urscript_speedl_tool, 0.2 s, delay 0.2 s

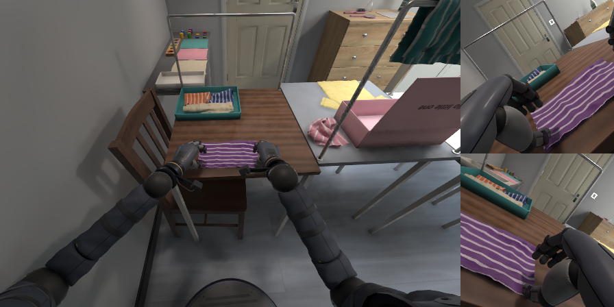R 100 522 448, -16 89 44, 4 -44 90, 40, tips 15 19 124, 21 74 125, 4 74 126, -12 75 122, -27 77 110. L -110 519 446, 26 80 53, -22 59 -78, 34, tips 15 -23 124, 21 -71 125, 4 -71 125, -13 -72 121, -27 -74 110. Base. Head -4 48. Camera 1347, 0 74 67, 100 0 0

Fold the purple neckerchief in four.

speedl(in_tool([0.027, 0.040, 0.013, 0.30, -0.27, 0.45]), a=5) # right
rq_move(128) # right
set_thumb([0.000, -0.009, 0.000]) # right
set_index([0.000, 0.008, 0.000]) # right
set_middle([0.000, 0.008, 0.000]) # right
set_ring([0.000, 0.008, 0.000]) # right
set_little([0.000, 0.011, 0.000]) # right
speedl(in_tool([-0.006, -0.052, 0.019, -0.10, 0.05, 0.23]), a=5) # left
rq_move(160) # left
set_thumb([0.000, 0.005, 0.000]) # left
set_index([0.000, -0.007, 0.000]) # left
set_middle([0.000, -0.005, 0.000]) # left
set_ring([0.000, 0.000, 0.000]) # left
set_little([0.000, -0.005, 0.000]) # left
set_base([0.000, 0.000, 0.00])
set_head([0.00, 0.00])
